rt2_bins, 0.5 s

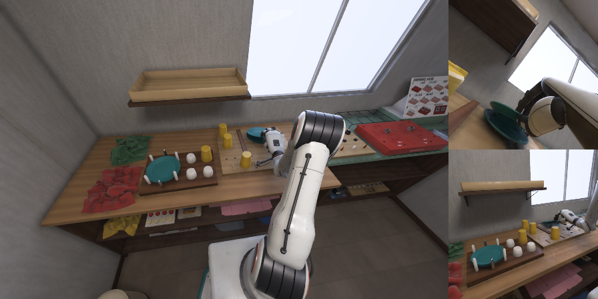R 734 -224 954, 83 -8 -56, 55 -6 83, 0, tips 22 59 175, 34 78 178, 9 78 178, -14 60 80, -31 59 72. Base. Head -8 45. Camera 22 144 1590, 70 -10 -70, -14 -99 0

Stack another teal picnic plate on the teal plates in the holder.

0 126 141 163 125 100 128 255 128 128 128 128 127 128 128 127 127 128 128 128 128 128 128 128 128 128 128 128
